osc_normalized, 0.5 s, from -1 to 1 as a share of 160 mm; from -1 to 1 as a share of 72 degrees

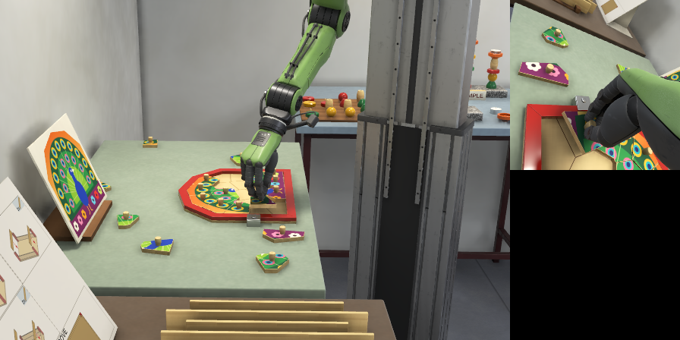R 246 -233 835, 1 -2 -100, 100 -7 1, 4, tips 15 37 124, 24 57 125, 6 54 125, -10 42 58. Base. Camera 1497 469 1404, -82 -47 -34, -50 87 1

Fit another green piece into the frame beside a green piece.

[-0.002, 0.001, -0.029, 0.000, 0.000, 0.000, 1.00, 0.000, 0.000, 0.000, 0.000, 0.000, 0.000, 0.000, 0.000, 0.000, 0.000, 0.000, 0.000, 0.000, 0.000, 0.000]
